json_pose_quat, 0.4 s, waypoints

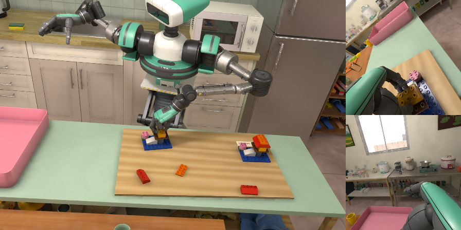R 388 -426 1225, 77 -11 -63, 6 -97 24, 96, tips 15 -12 123, 21 106 124, 4 106 125, -13 107 122, -28 104 102. L 421 64 886, -1 0 -100, -45 89 0, 26, tips 16 -25 124, 24 -65 126, 7 -65 125, -10 -43 56, -22 -41 51. Base. Camera 1468 273 1677, -83 -13 -55, -21 97 10
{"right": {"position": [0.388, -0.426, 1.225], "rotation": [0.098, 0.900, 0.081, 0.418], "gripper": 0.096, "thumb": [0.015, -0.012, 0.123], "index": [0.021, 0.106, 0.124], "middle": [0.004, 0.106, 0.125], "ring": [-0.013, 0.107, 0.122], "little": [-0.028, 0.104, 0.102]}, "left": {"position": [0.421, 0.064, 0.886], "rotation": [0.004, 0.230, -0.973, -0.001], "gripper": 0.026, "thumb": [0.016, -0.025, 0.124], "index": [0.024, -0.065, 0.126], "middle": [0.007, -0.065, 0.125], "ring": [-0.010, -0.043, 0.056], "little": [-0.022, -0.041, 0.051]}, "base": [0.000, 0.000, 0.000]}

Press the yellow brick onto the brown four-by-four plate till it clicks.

{"left": {"position": [0.421, 0.064, 0.870], "rotation": [0.005, 0.230, -0.973, -0.001], "gripper": 0.011, "thumb": [0.021, -0.061, 0.109], "index": [0.021, -0.046, 0.119], "middle": [0.005, -0.049, 0.118], "ring": [-0.010, -0.043, 0.055], "little": [-0.021, -0.041, 0.052]}}
